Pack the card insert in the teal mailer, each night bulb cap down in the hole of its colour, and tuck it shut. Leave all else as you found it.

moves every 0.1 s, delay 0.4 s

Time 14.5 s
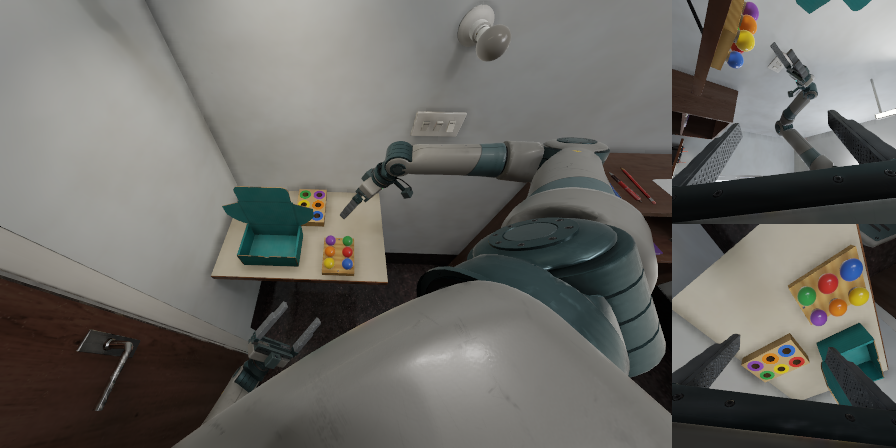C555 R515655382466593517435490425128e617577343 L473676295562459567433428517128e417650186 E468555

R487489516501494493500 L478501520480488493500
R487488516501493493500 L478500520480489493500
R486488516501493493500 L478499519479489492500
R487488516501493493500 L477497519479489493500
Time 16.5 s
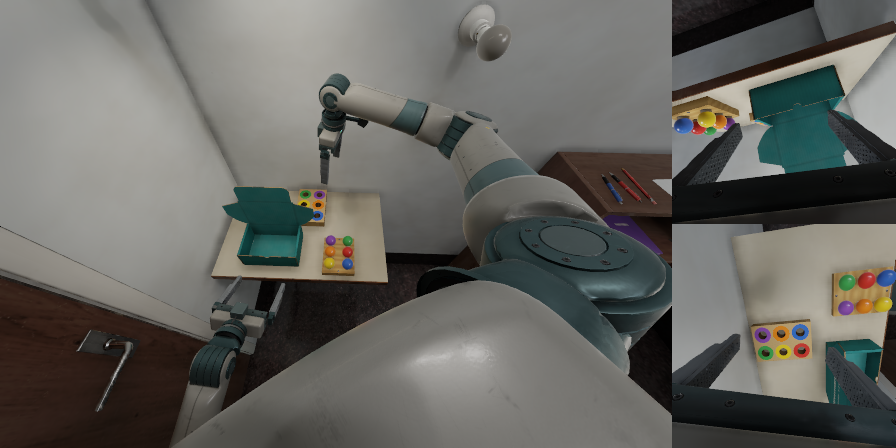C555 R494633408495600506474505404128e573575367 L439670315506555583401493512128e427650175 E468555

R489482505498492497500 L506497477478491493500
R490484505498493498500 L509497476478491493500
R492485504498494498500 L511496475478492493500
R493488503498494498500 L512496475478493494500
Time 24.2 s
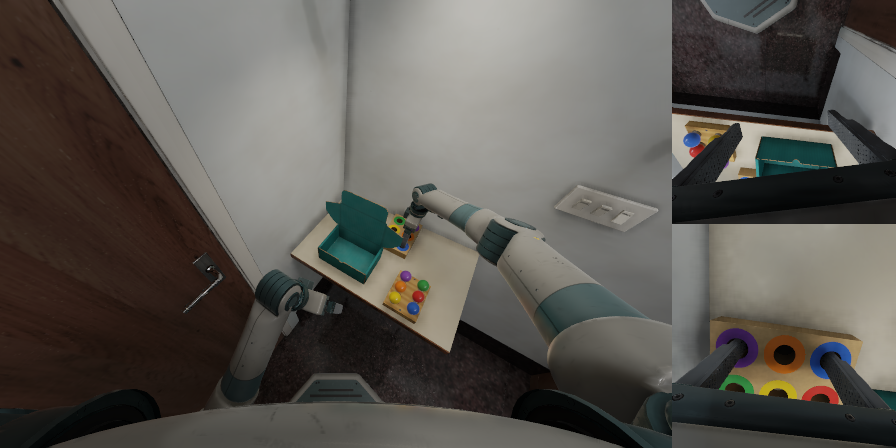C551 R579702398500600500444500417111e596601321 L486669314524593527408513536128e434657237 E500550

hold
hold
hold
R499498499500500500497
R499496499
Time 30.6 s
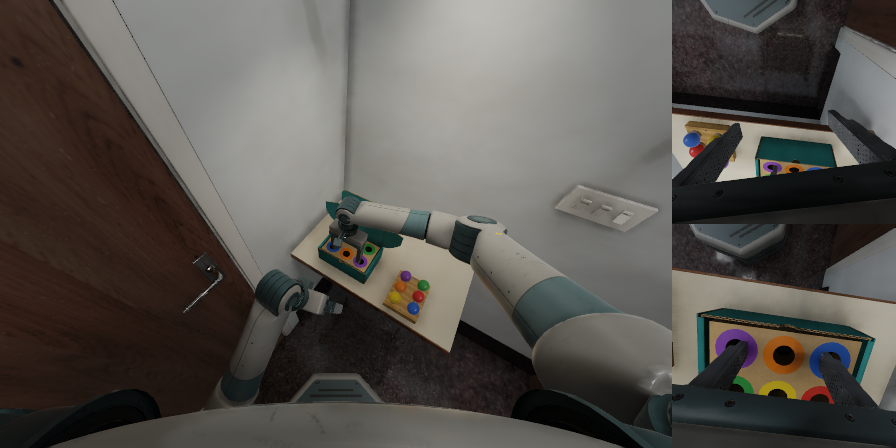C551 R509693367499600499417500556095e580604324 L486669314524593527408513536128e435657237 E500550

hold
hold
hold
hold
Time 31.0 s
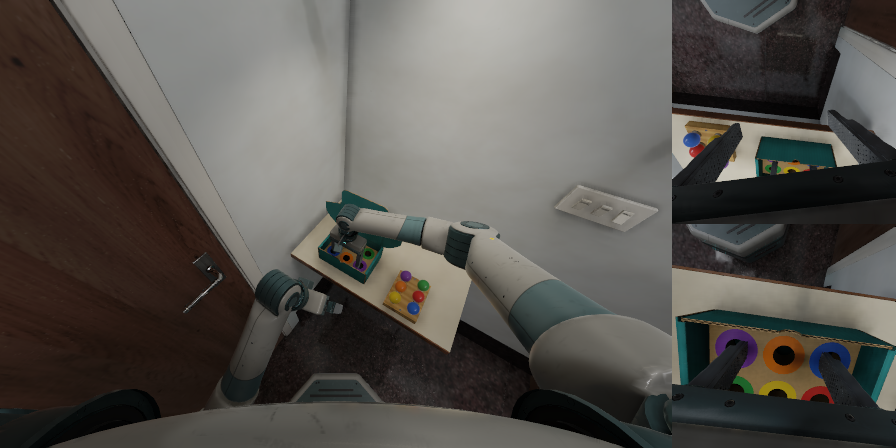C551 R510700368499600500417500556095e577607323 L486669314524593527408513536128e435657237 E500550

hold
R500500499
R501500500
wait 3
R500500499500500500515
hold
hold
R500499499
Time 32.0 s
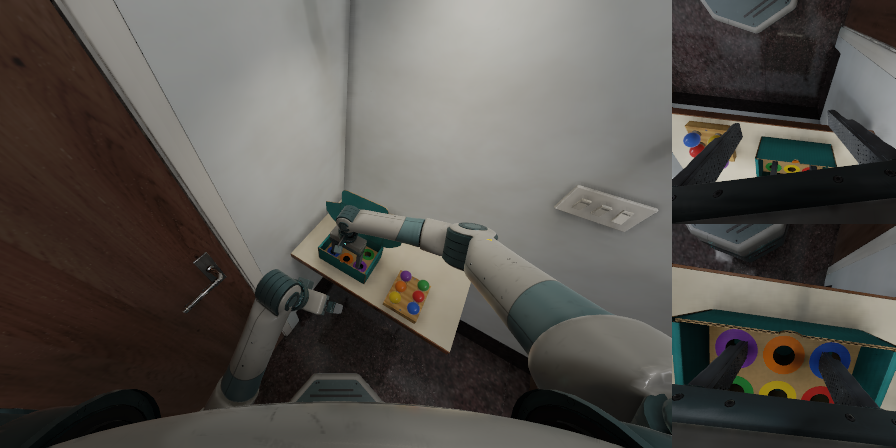C551 R510702368500600500417500556095e577607323 L486669314524593527408513536128e435657238 E500550

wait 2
R500493499
R500482499
R500467499
R499454498
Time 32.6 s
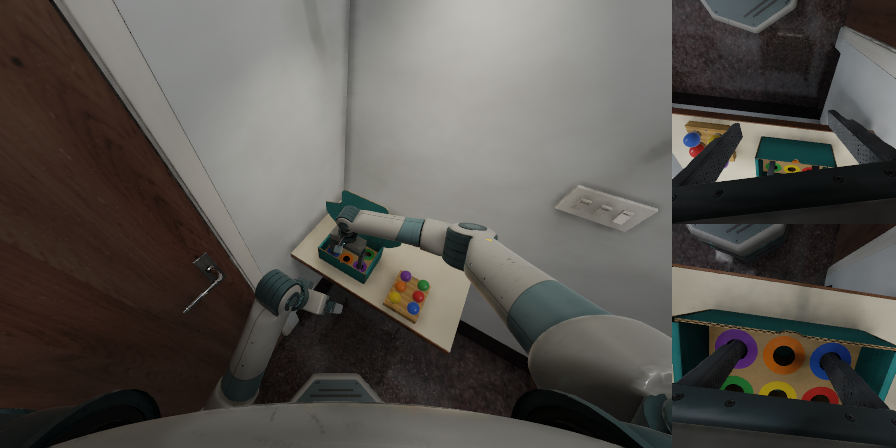C551 R510702368500600499417500556110e577607323 L486669314524593527408513536128e435657237 E500550

R500443497e515474512
R501436495e517469513
R511438489
R526450478
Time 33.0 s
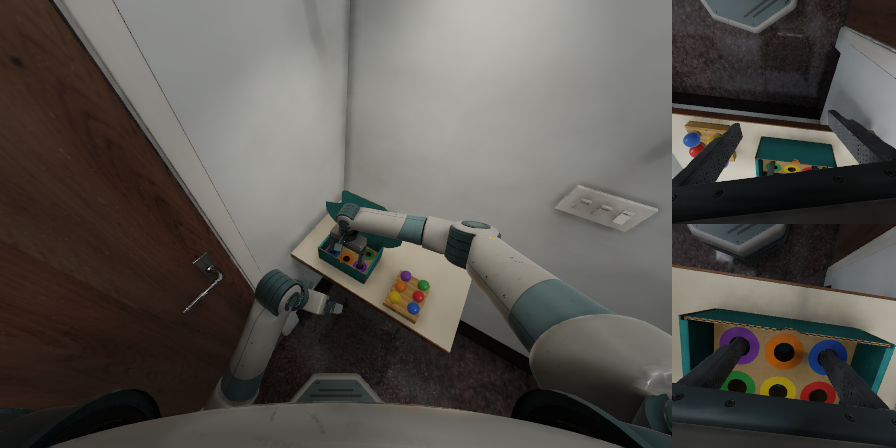C551 R510695368500600500417500556110e580604324 L486669314524593527408513536128e435656237 E500550

R542466468
R552481462500499500500
R558490460
R559495458e560493470
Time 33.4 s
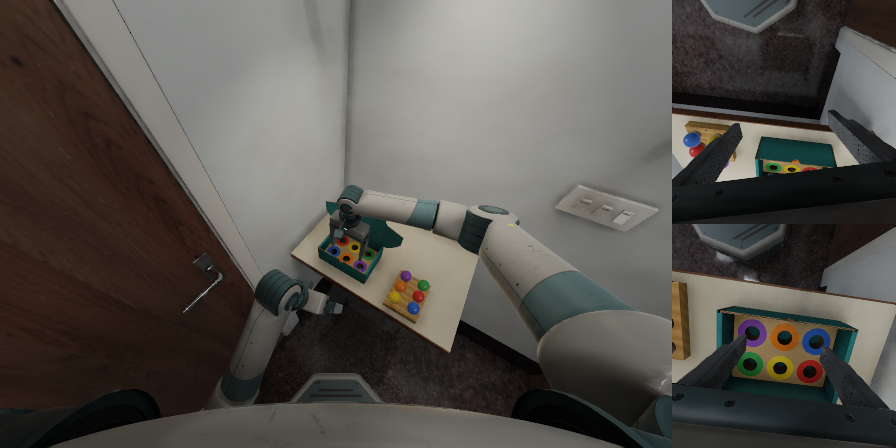C551 R512675366500600500417499556110e589594327 L486669314524593527408513536128e435657237 E500550

R559496458e558490468
R558496458
R558496459
R558496459499500499500
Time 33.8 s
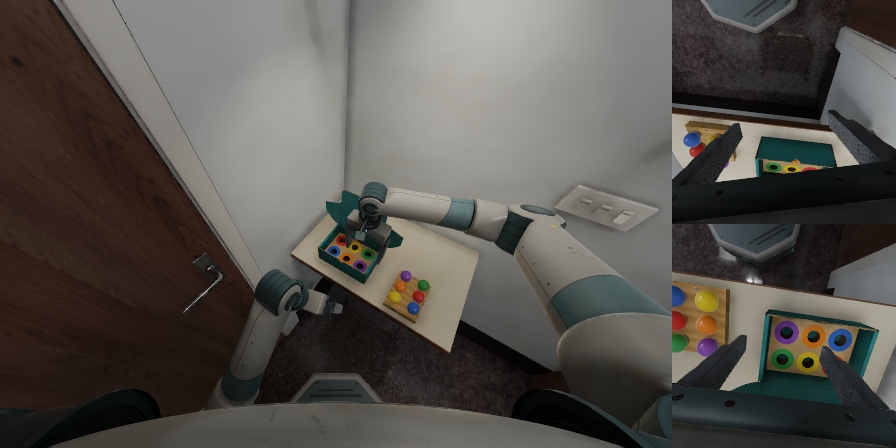C551 R529668354499600501417499555110e609592319 L486669314524593527408513536128e435656237 E500550

R551496463
R541496470
R526497480
R513498489
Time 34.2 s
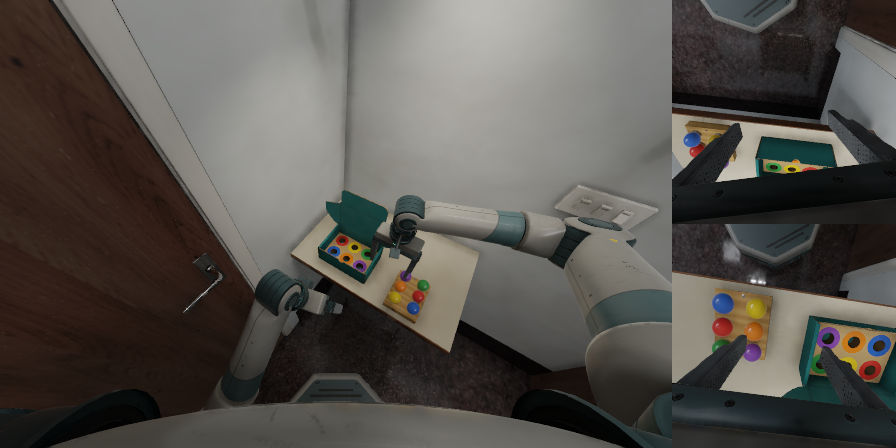C551 R549666340499600501417499555110e629588306 L486669314524593527408513536128e435657238 E500550

hold
hold
hold
hold
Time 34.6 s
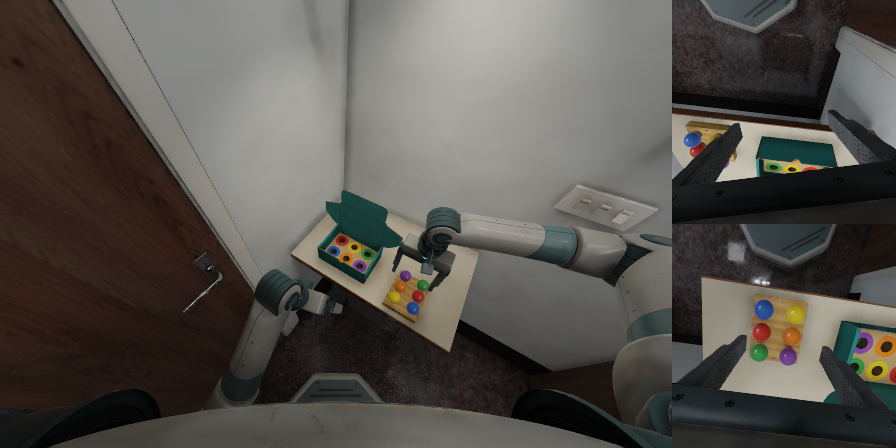C551 R562666331500600501417499555110e639585296 L486669315524593527408513536128e434657238 E500550

B499496499
B496486495
B491472491
B487459486
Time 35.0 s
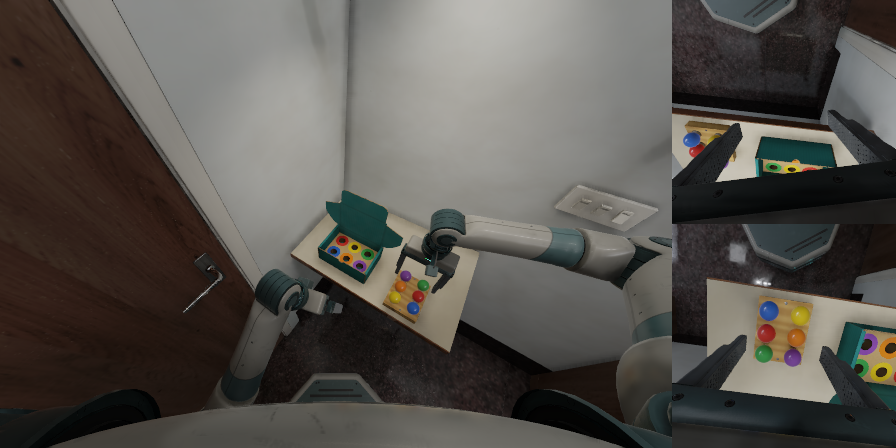C551 R563666330500600500417500555110e639585296 L486669314524593527408513536128e434657238 E500550

B483448483
B482443481
B482443482
B484448483
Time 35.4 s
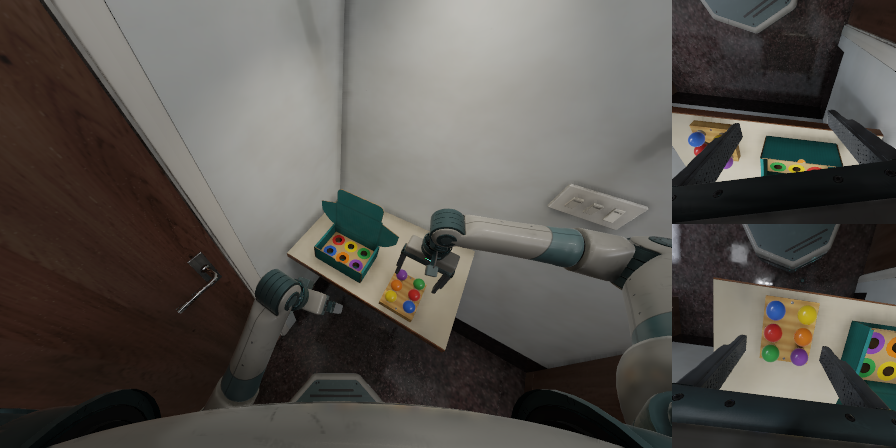C551 R564665330501600500417501555110e645585293 L487669314525593527408514536128e440656236 E500550

B486457485
B490470489
B495485495
hold
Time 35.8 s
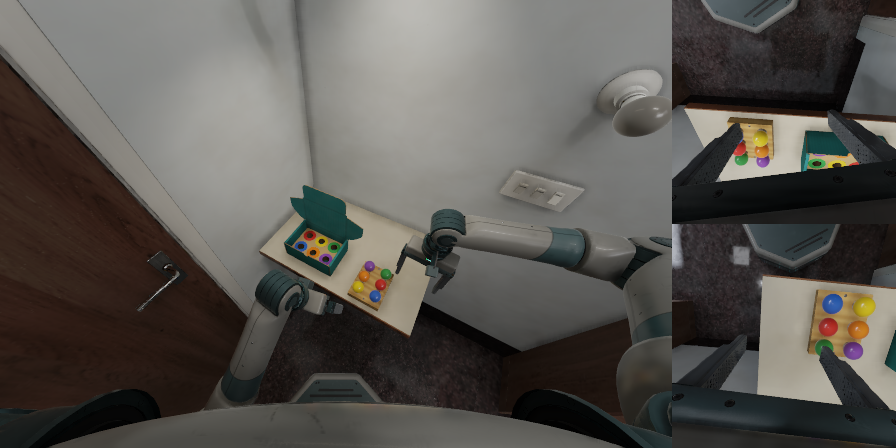C551 R562666330500600500417500555110e641585295 L486669314523593527408513536128e436657238 E500550

hold
hold
hold
hold
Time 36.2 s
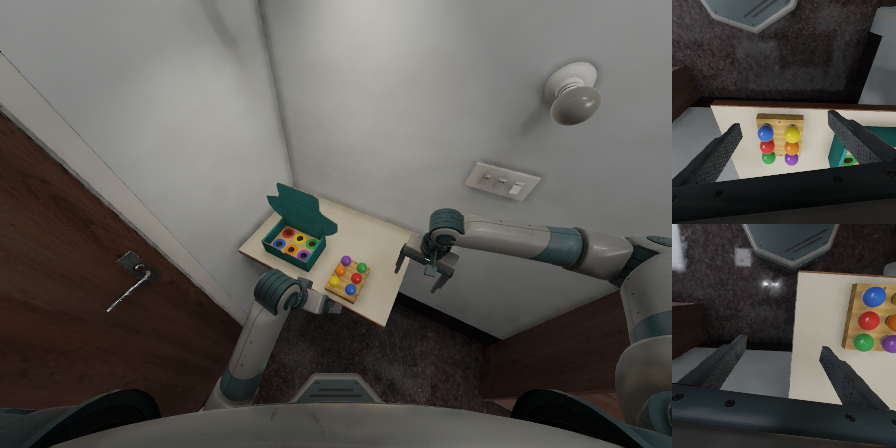C550 R561666331500600500417499555110e636585298 L484669315523593527407513536128e432657239 E500550

hold
hold
hold
hold
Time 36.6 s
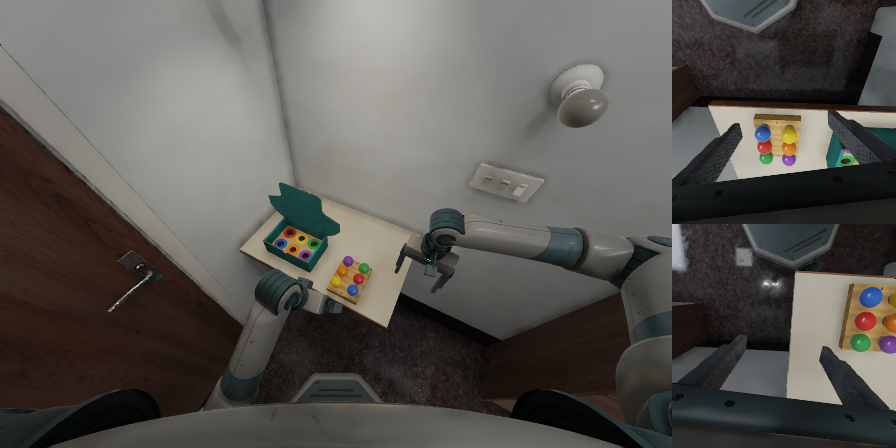C551 R563665330500600500417500555110e640585296 L486669314524593527408513536128e435656237 E500550

hold
hold
L504501509500501502500
L509503520499503503500
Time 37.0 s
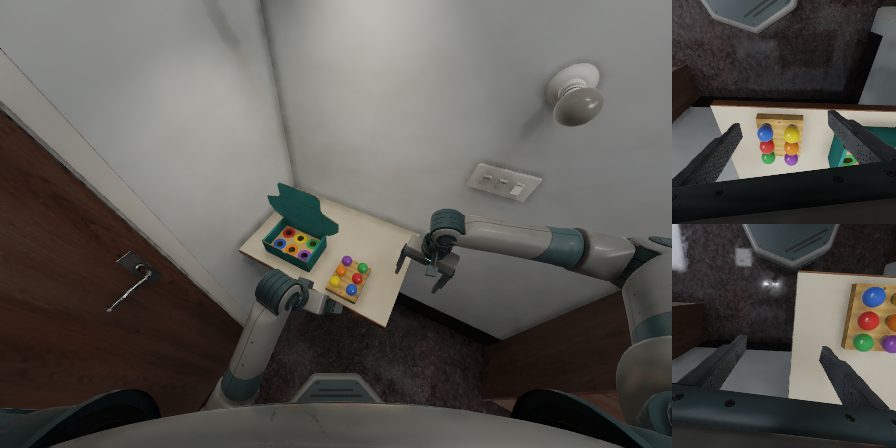C551 R563666330500600500417500555110e639585296 L486669315524593527408513536128e434657238 E500550

L517506536499505506500
L522508547498506507500
L525509553498507509500
L524508552498507509500
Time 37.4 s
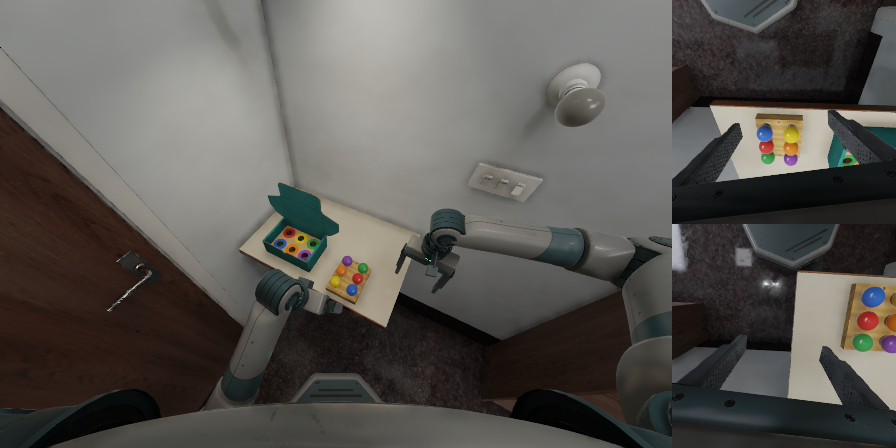C551 R563665330500600500417500555110e639585296 L487669316523594527408512536128e436656241 E500550

L520506543499506507500
L514504531500505505500
L507502517
hold
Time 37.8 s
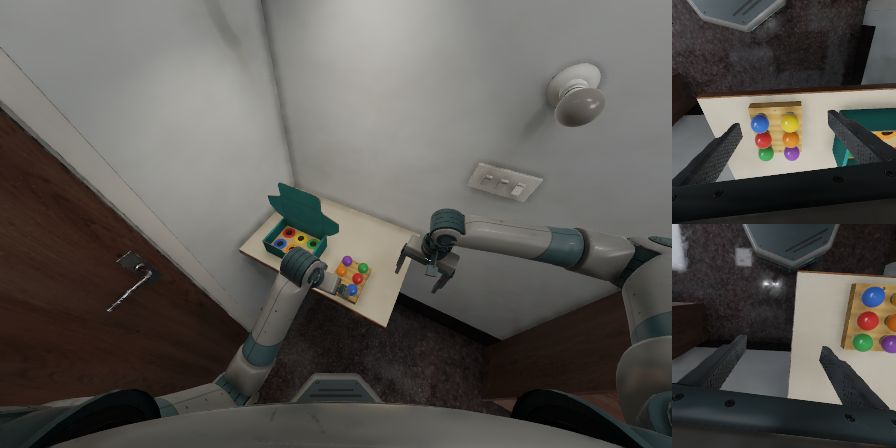C551 R563666330500600500417500555110e639585296 L493672329517596524409506542128e441655255 E500550

hold
hold
hold
L499499499500500500460
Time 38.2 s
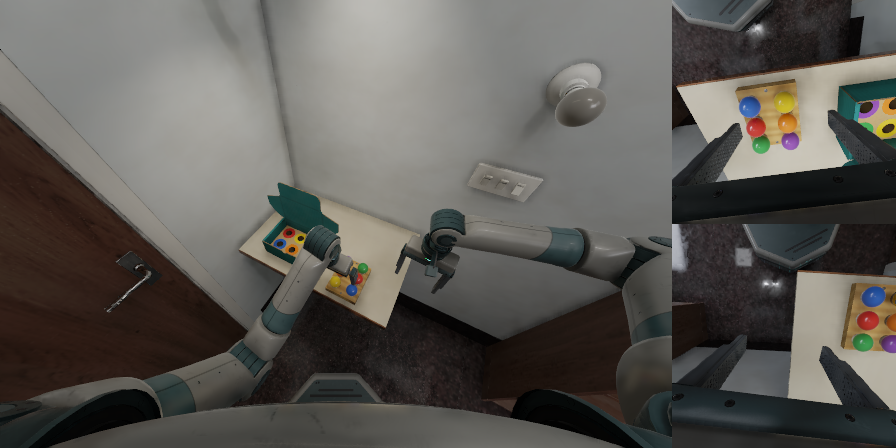C551 R562666330500600500417500555110e639585296 L499674342511597521412500547128e446651269 E500550

L499499499500500500460
L499499499500500500460
L499499499500500500462
hold
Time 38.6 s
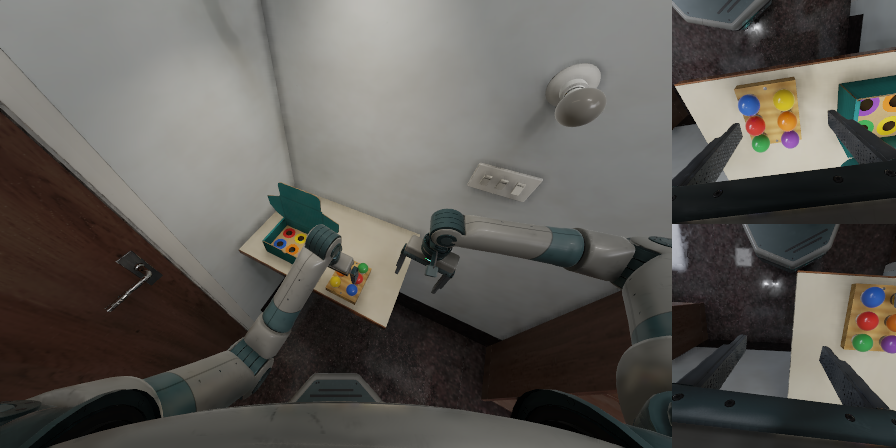C551 R563666330500600500417500555110e639585296 L499674342512597522412500548126e446651269 E500550

hold
L499501499
L499511499
L498524498
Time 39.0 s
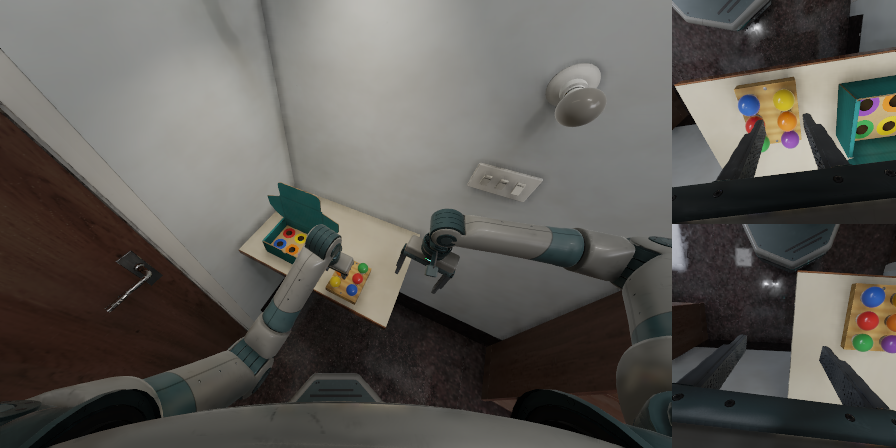C551 R563666330500600500417500555110e639585296 L499674342511597521412500548050e446651269 E500550

L497538498
L496545498
L497541498
L498533498
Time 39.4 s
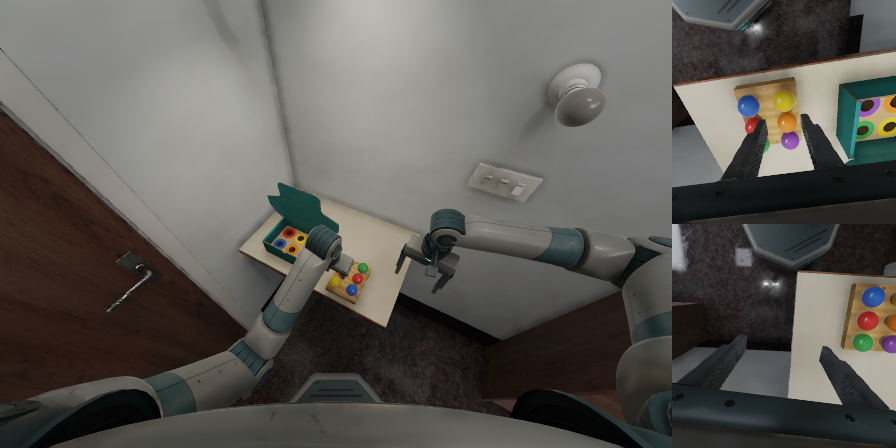C551 R563666330500600500417500555110e639585296 L499676342511597521412500548050e446651269 E500550

L499519499
hold
hold
hold
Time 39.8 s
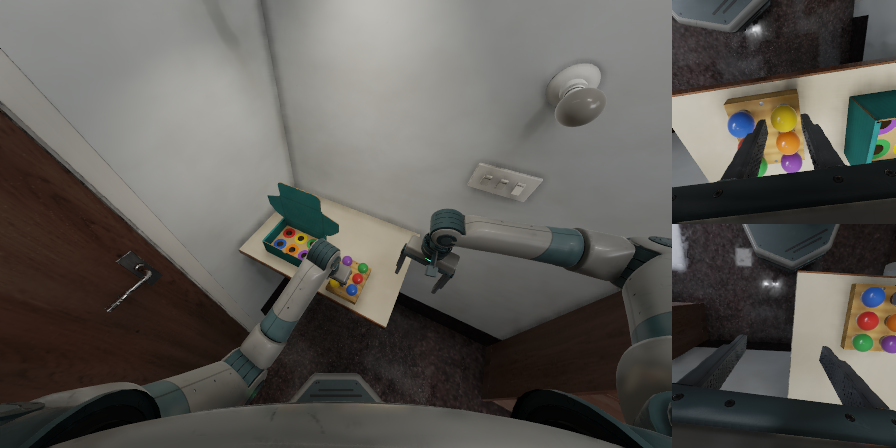C551 R563665330500600500417500555110e639585296 L499692342511597521412500548050e443653263 E500550

hold
L499499499500499500490
hold
hold
hold
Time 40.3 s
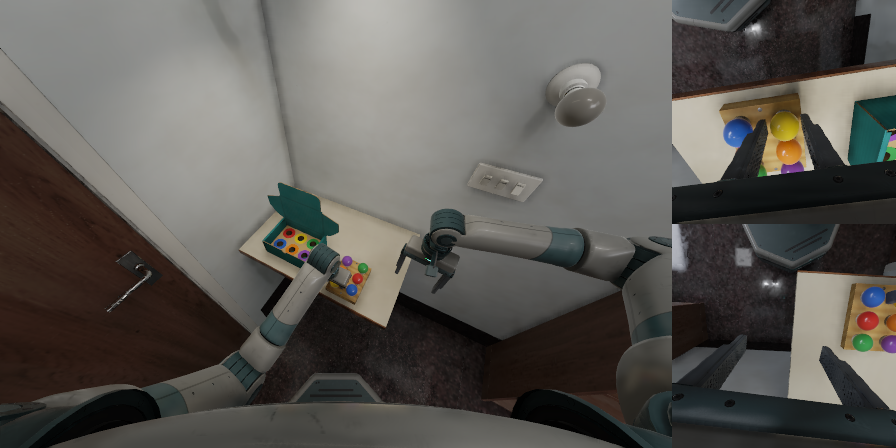C551 R563666330500600500417500555110e639585296 L498694342511597521412500548050e442653262 E500550

L499493499
L499482499
L500467499
L500453499
L497446503
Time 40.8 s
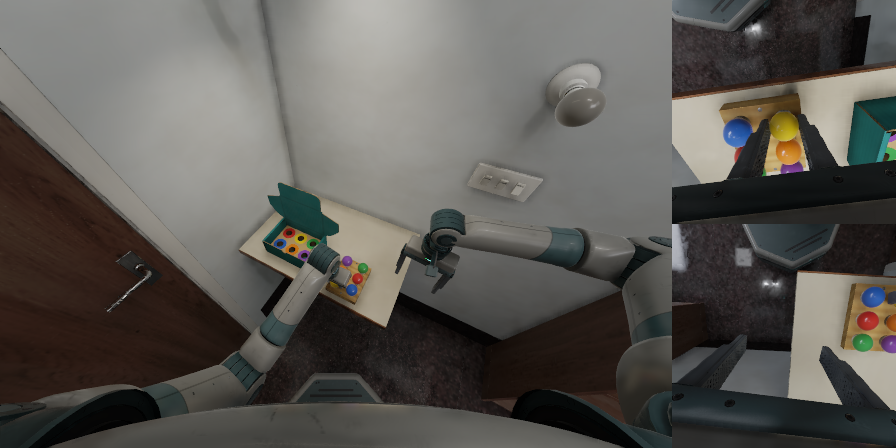C551 R563666330500600500417500555110e639585296 L498694342511597521412500547041e443653262 E500550

L491443510
L482453522
L473469536
L465486546
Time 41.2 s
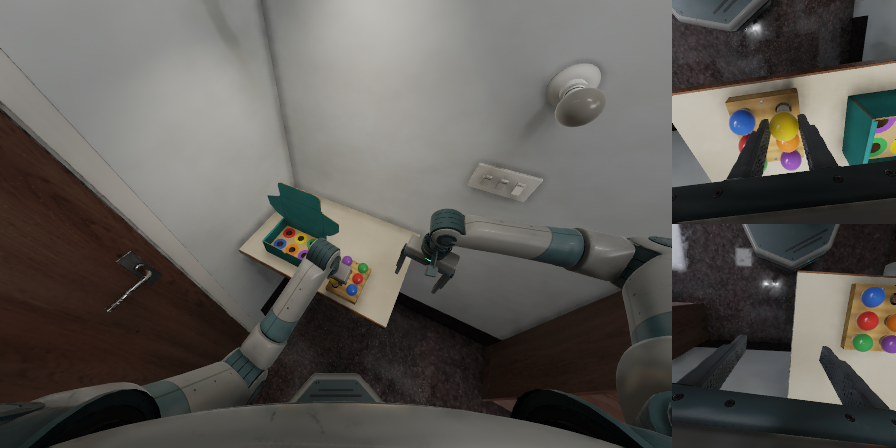C551 R563666330500600500417500555110e639585296 L499685342511597522412500547041e444652264 E500550

L461495551
L461498552
L461498552
L461499552
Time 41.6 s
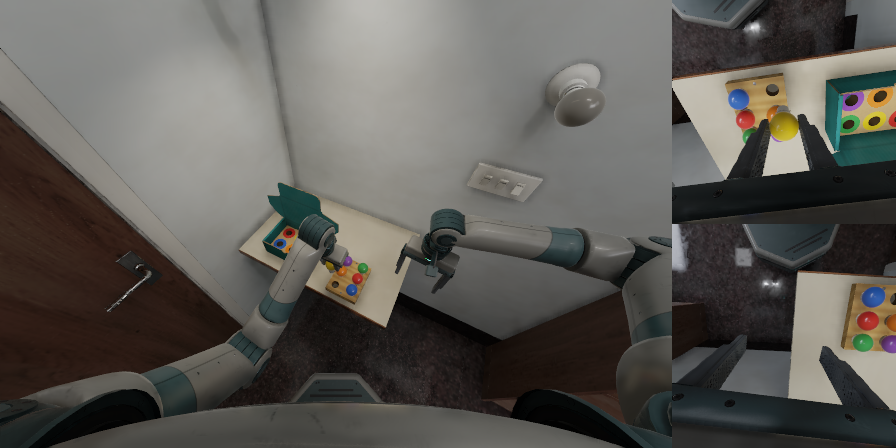C551 R563666330500600500417500555110e639585296 L494669348511597522412500547041e444649275 E500550

L461499552
L461500552
L461500551
L465511545501501500500
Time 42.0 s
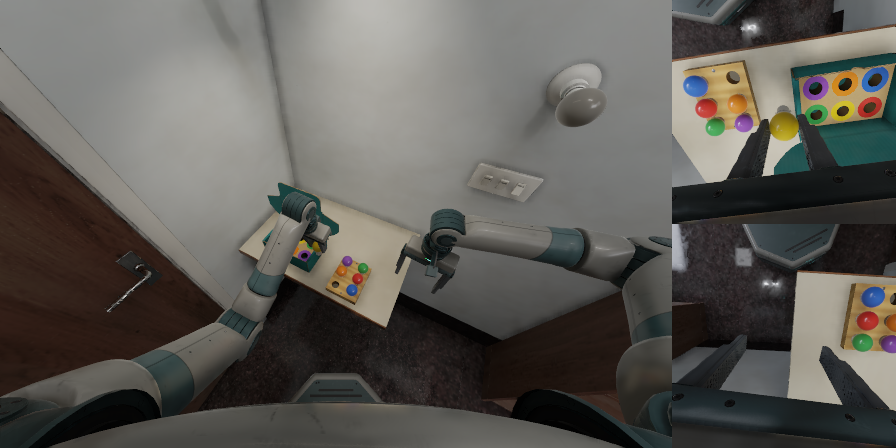C551 R563665330500600500417500555110e639585296 L481668366511597521412500547041e438643286 E500550

L474527534
L484539520
L492539508
L497528501
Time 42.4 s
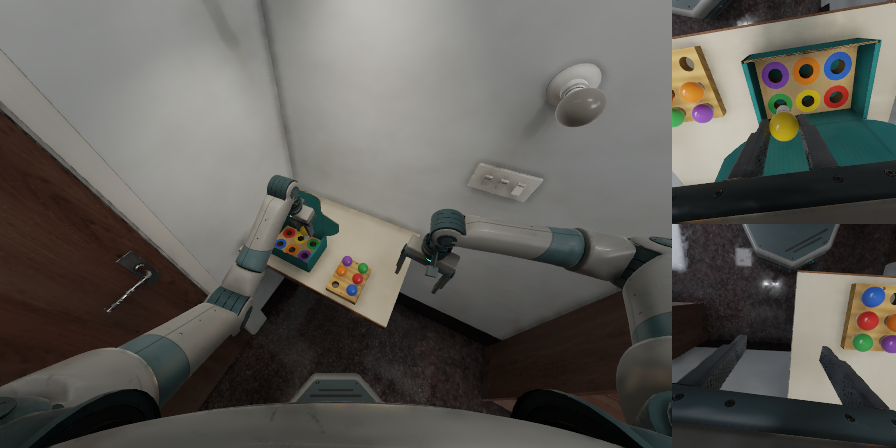C551 R563666330500600500417500555110e639585296 L468668384511597521412500547041e431636297 E500550

L499515498
L500505499
hold
hold
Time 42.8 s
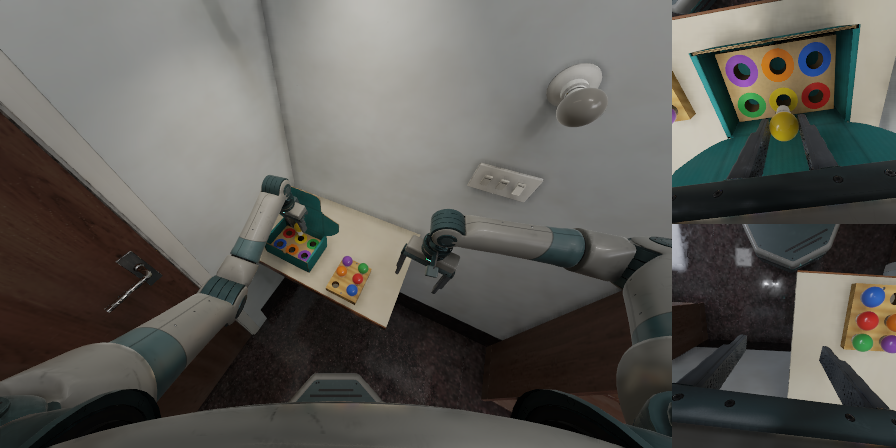C551 R563665330500600500417500555110e639585295 L461680394512597521412500548041e429634300 E500550

hold
L499507498
L498514498
L498520498
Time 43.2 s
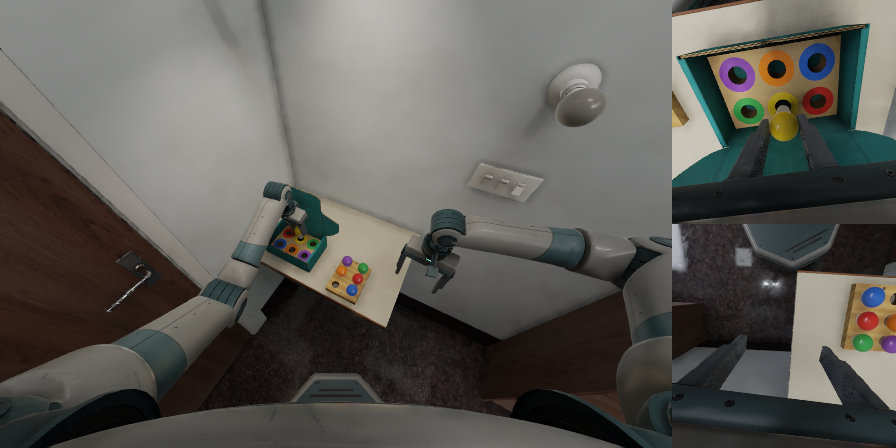C551 R563665330500600500417500555110e639585295 L461683394511597521412500548041e429634299 E500550

L498520499
L499519499
L499517499
L499511499
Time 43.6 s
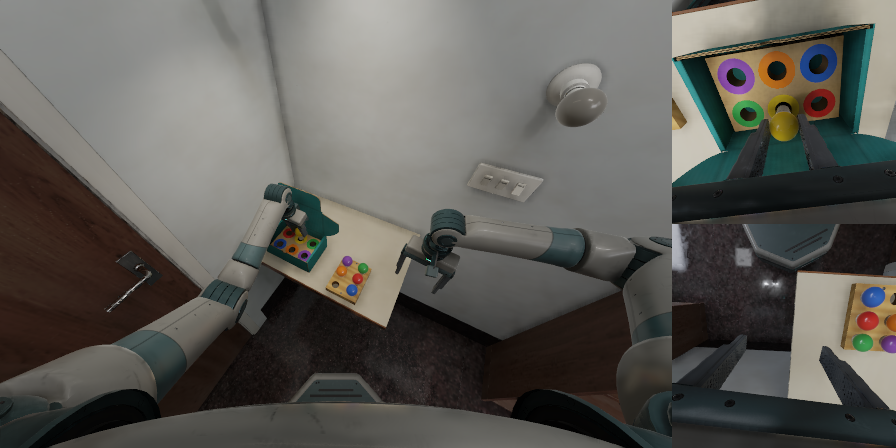C551 R563665330500600500417500555110e639585295 L461686394511597521412500548041e429634299 E500550

hold
hold
hold
L499500499500500500504
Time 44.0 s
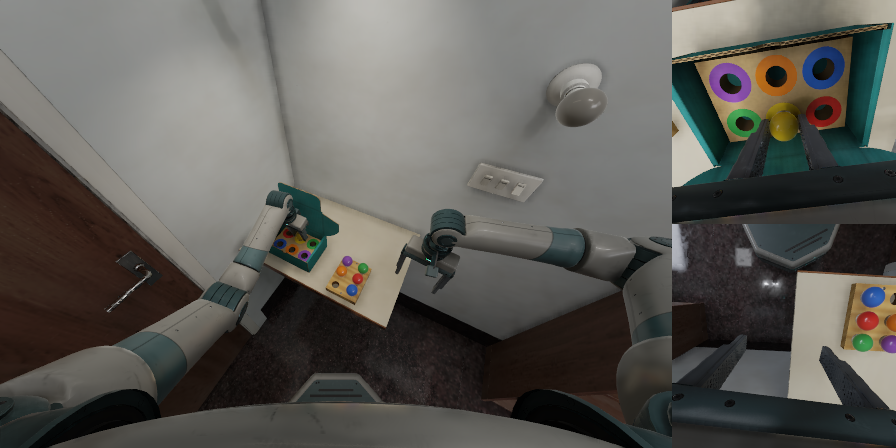C551 R563666330500600500417500555110e639585295 L461693394511597521412500548041e430635298 E500550

hold
hold
hold
L500497499
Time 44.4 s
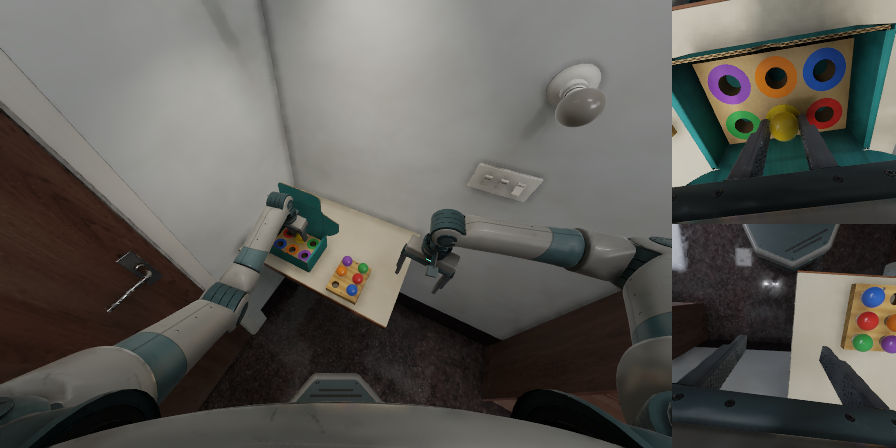C551 R563666330500600500417500555110e639585296 L461693394512597522412500548046e430636298 E500550

L500488499
L500477499
L499461499
L501452496
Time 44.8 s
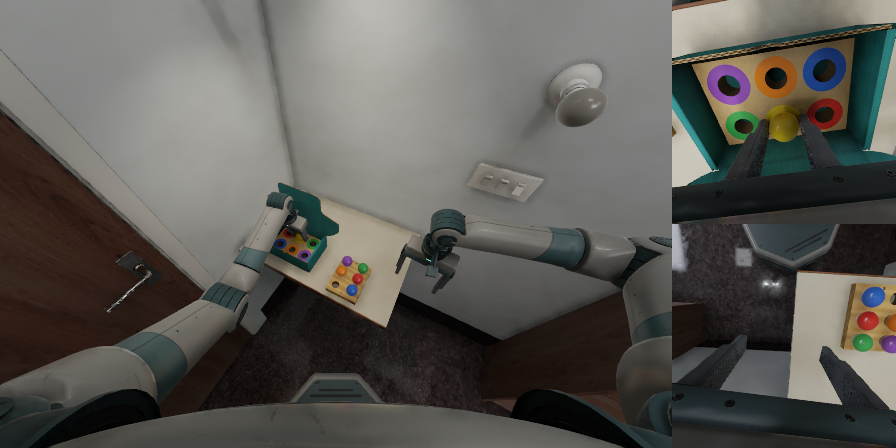C551 R563665330500600500417500555110e639585295 L461693394511597521412500548045e430636297 E500550

L512456484
L525469470
L536486458
L540497453
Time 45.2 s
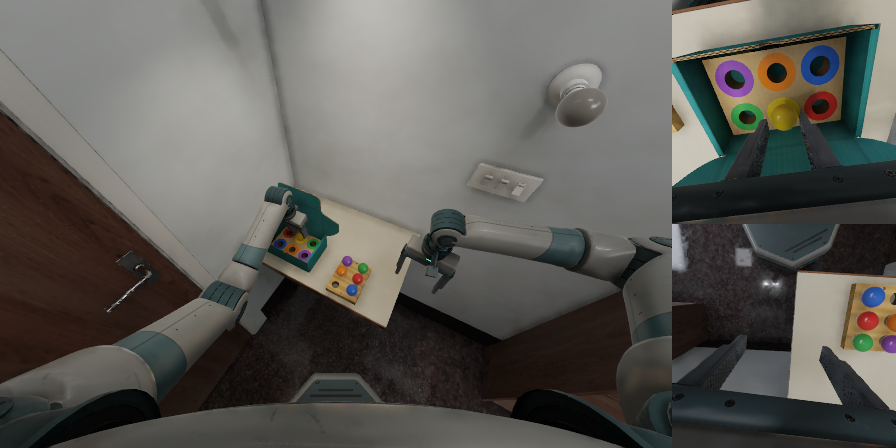C551 R563666330500600500417500555110e639585295 L461685394511597522412500548045e429635298 E500550

L541504451
L542506451
L541506450
L542506450
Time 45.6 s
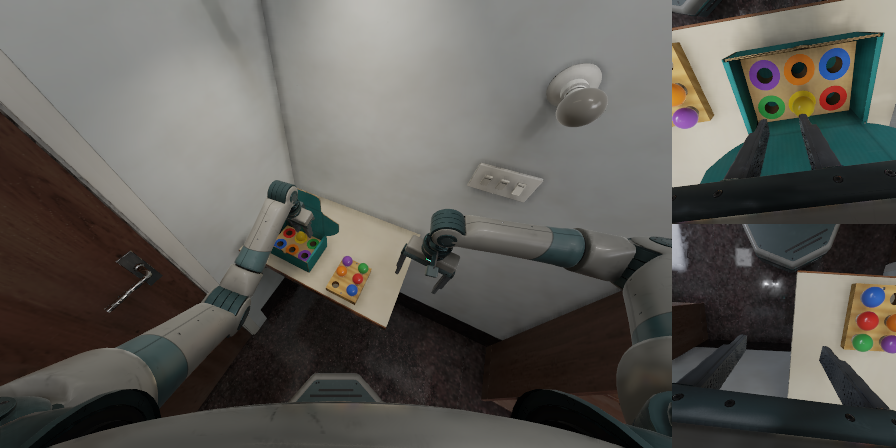C551 R563665330500600500417500555110e639585295 L470675384511597522412499548045e431637296 E500550

L541506450
L542506451
L541505451
L542505451
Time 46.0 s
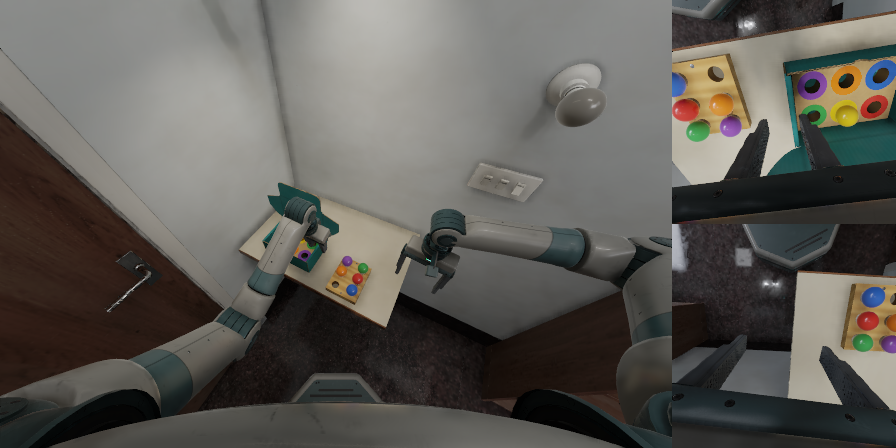C551 R563666330500600500417500555110e639585296 L484677368511597522412499548045e437644285 E500550

L541505452
L539505454
L531504462
L523503471
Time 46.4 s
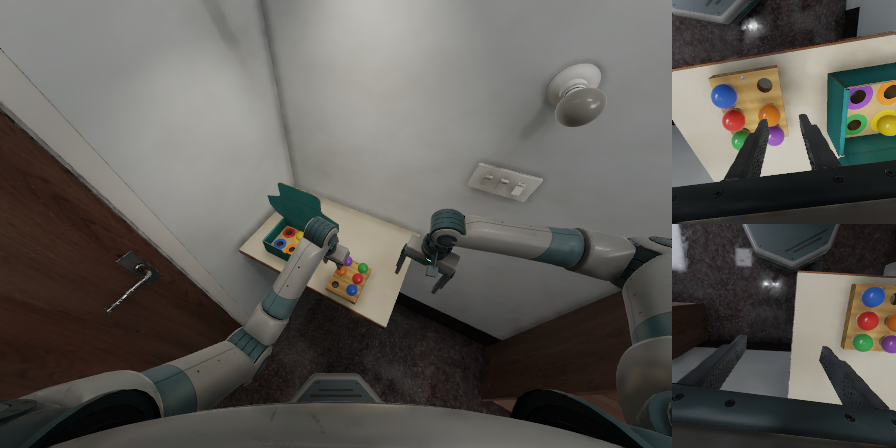C551 R563666330500600500417500555110e639585296 L498679351511597522412499548045e445649275 E500550

L512501484
L505500492
hold
hold
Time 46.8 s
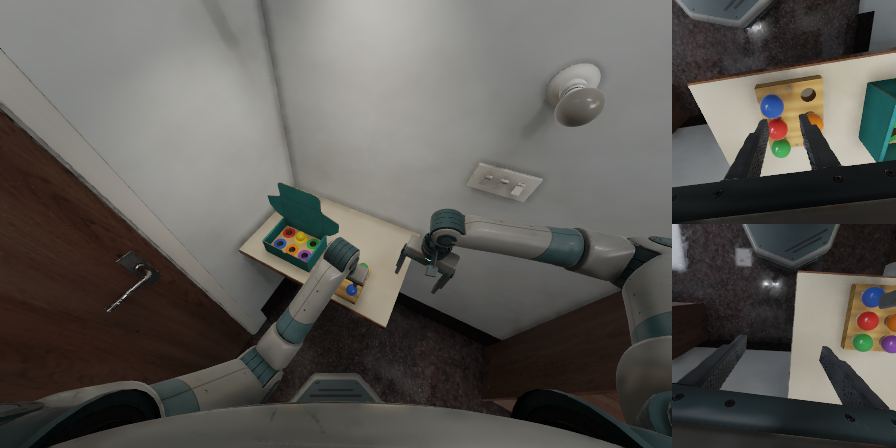C551 R562666330500600500417500555110e639585296 L512681336511597522412499548045e453652263 E500550

hold
L499507500500499499505
L499515501
L499524501
L499527501
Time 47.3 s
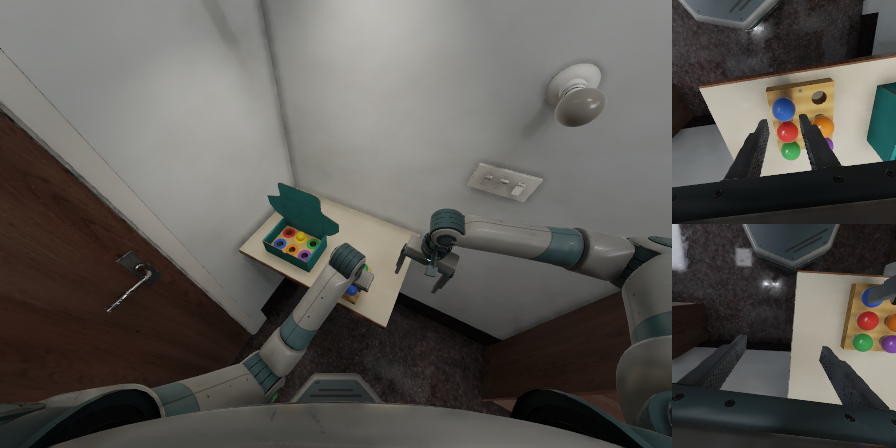C551 R562666330500600500417500555110e639585296 L513682334511597522412500548045e454652262 E500550

L499525500500500500500
L499520500
L499512499
hold
